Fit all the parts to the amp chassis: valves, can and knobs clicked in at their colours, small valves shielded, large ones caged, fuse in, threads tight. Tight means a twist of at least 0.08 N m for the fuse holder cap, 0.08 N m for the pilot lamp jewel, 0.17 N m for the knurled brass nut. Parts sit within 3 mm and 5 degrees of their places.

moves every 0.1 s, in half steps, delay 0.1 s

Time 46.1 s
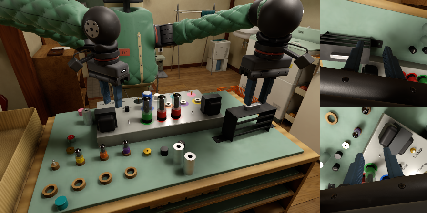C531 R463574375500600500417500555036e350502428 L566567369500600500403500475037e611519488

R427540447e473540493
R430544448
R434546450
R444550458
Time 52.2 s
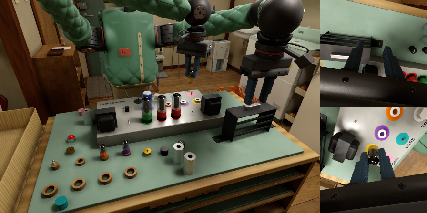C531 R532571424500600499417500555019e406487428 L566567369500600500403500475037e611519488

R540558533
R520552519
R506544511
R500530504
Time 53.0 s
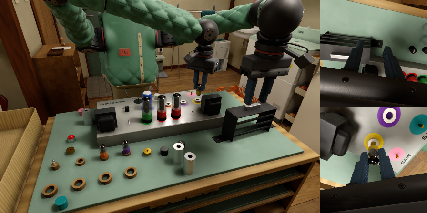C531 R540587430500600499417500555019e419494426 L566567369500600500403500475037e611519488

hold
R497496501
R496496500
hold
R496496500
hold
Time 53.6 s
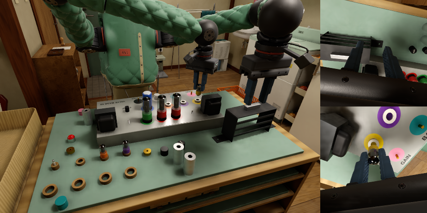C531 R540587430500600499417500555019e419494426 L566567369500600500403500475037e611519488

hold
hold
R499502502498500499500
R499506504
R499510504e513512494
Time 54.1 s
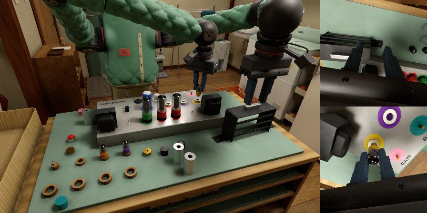C531 R540588430500600499417501555019e419494426 L566567369500600500403500475037e611519488

R497514501
R497516501
R499516502
R499516502
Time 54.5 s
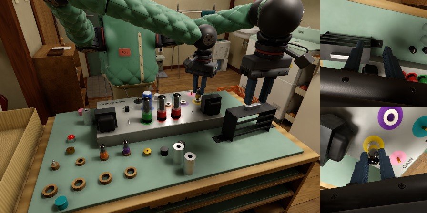C531 R540592430500600499417501555019e420495426 L566567369500600500403500475037e611519488

R497520501
R497520503
R497526503
R497528503
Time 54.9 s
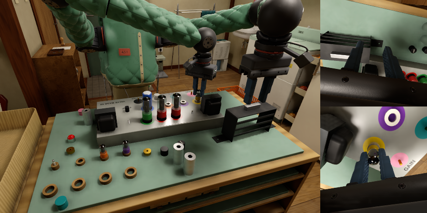C531 R540594430501600498417502555019e420496425 L566567369500600500403500475037e611519488

hold
hold
hold
R497510501
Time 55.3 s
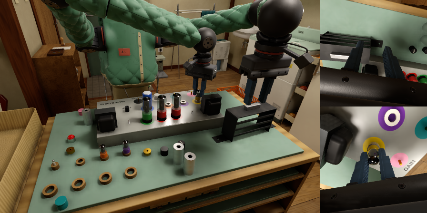C531 R540594430501600498417501555019e421497425 L566567369500600500403500475037e611519487

R497496501
R497492501
Re506502500
hold
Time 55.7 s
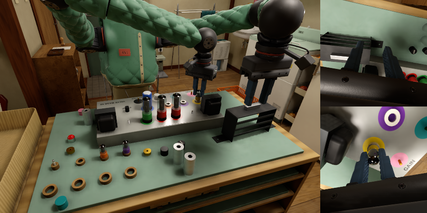C531 R540594430500600499417501555019e420497425 L566568368500600500403500475037e611519488

hold
R497492503500500500513
R497494503
R497496503
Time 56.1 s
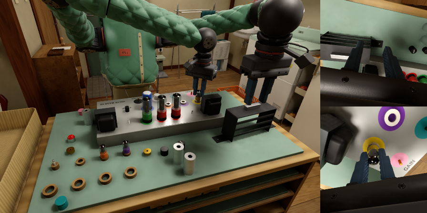C531 R540594430500600499417501555019e420496425 L566567369500600500403500475037e611519488

R497494501
R497480501
R497460501
R489436491
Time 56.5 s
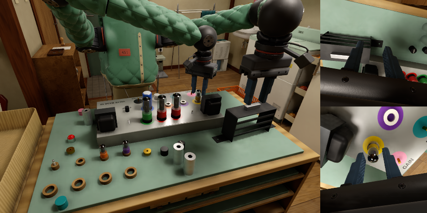C531 R540591430500600499417501555032e420496425 L566567369500600500403500475037e611519488

R476422480e473484504
R454428460e455488499
R436446444500500500503e441502491
R425466433e434512487
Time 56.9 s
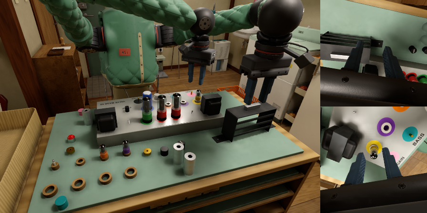C531 R533577424500600499417501555032e412490427 L566567369500600500403500475037e611519488

R421476427
R421484427
R420490427e437524485
R423494430e444524488
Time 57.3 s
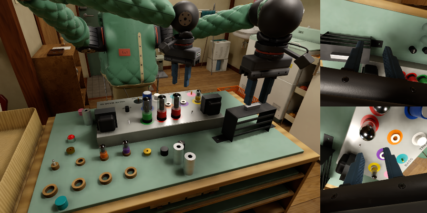C531 R516572407501600499417501555035e395492425 L566567369500600500403500475037e611519488

R421496429e444528488
R420500427e447530487
R418500424e449532488
R420502427e454532490
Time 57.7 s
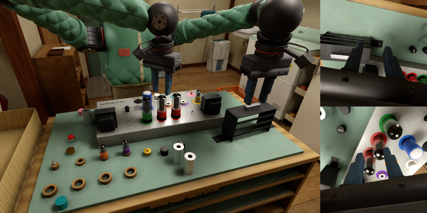C531 R500572391500600499417501555035e380495424 L566567369500600500403500475037e611519488

R421506427e456534491
R423518430e462538487
R425534433e467542485
R438554445e477548482
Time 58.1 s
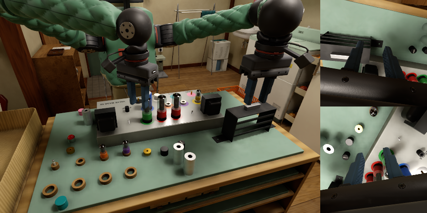C531 R483576375500600500417501555035e367500424 L566567369500600500403500475037e611519488

R450570454e487552480
R470572473e500548478
R486562488e508540480
R494544500
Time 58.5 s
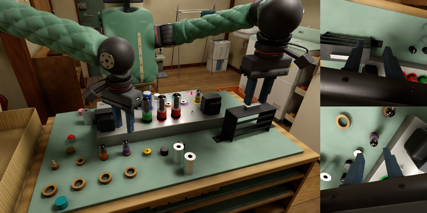C531 R474591367500600500417501555035e361508421 L566567368500600500403500475037e611519488

R497528501
R499514502
hold
hold
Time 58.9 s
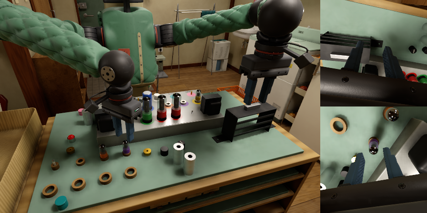C531 R474597366500600499417501555035e361512420 L566567369500600500403500475037e611519488

hold
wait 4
R499516504
R499534504502500501500
R499544502
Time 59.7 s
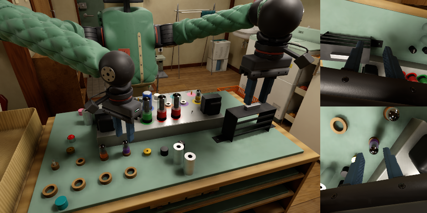C531 R474598366500600499417501555035e361512420 L566567369500600500403500475037e611519488

R499538502
R499522504
hold
hold
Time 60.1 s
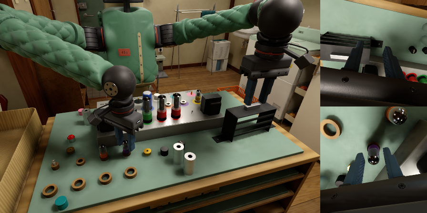C531 R474607366500600500417500555035e362517418 L566567368500600500403500475037e611519488

R497496501500500500473
hold
hold
R499498502
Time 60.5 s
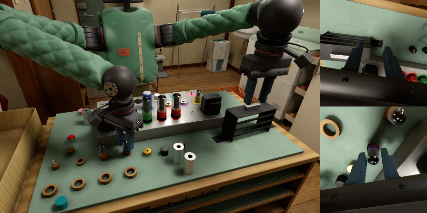C531 R474606367500600500417500555020e362517418 L566567369500600500403500475037e611519488

Re515504495
hold
hold
hold
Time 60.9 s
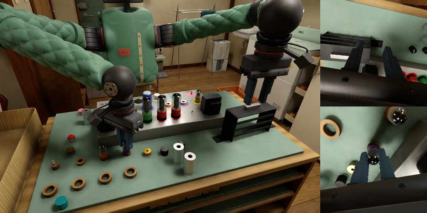C531 R474606367500600500417500555019e363516418 L566567369500600500403500475037e611519488

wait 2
R499488502
R499476502
R499458502
R499440504
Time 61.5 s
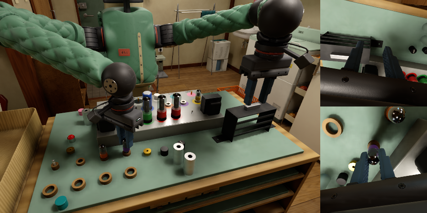C531 R474603367500600500417500555019e363515418 L566567369500600500403500475037e611519488

R503420508
R509404515e513468510
R516402524e522462511
R524404531e527466509
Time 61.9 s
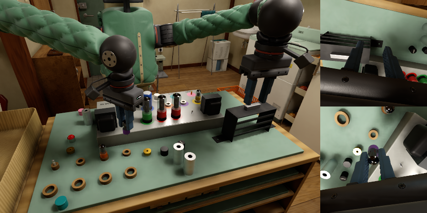C531 R475586369500600500417500555019e362508421 L566567369500600500403500475037e611519488

R536412545e534468507
R545426555e539470505
R554440565e544474503
R559458573e549478500
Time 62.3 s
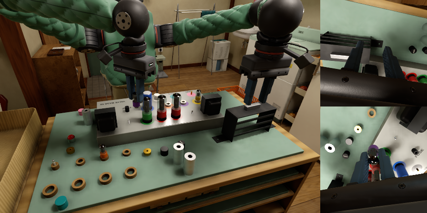C531 R484568379500600500417500556019e366498425 L566567369500600500403500475037e611519488

R563474579e554482500
R565484580e557488497
R563494579e560492496
R565500580e564492496
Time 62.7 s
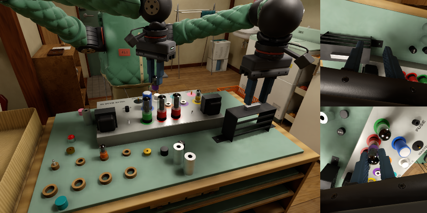C531 R499563396500600500417500555019e375492427 L566567369500600500403500475037e611519488

R565504580e565496494
R565508580e567498495
R563520579e571502494
R557534573e570510492
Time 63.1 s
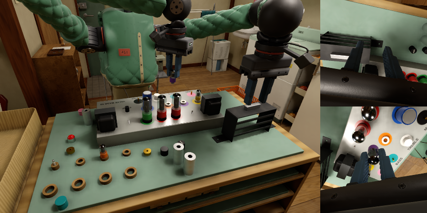C531 R514565413499600500417500555019e388487428 L566567369500600500403500475037e611519488

R548554562e566522486
R537566547e557530482
R522566530e544534481
R509556516e531534482
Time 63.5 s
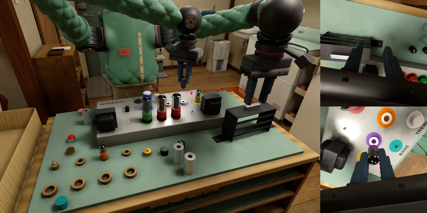C531 R524578425499600500417499555019e401489427 L566567369500600500403500475037e611519488

R501542507e520530482
R499528504
R497512503
hold
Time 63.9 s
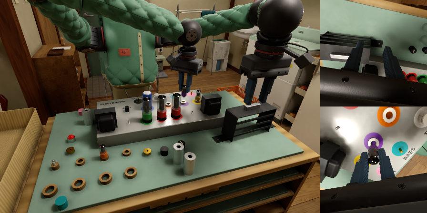C531 R525587426500600500417500555019e404492425 L566567369500600500403500475037e611519488

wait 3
R497498501
hold
R497498501
hold
hold
R497502501
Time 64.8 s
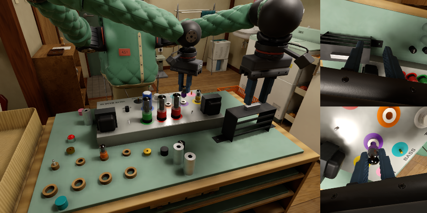C531 R525587426500600500417500555019e404493425 L566567369500600500403500475037e611519488

R498506499
R498510499
R497514501
R497516503
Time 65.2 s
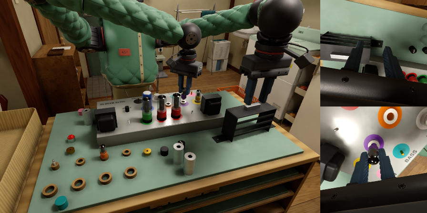C531 R525590426500600500417500555019e404494424 L566567369500600500403500475037e611519488

R497514501
R497516501
R497516501
R497520501
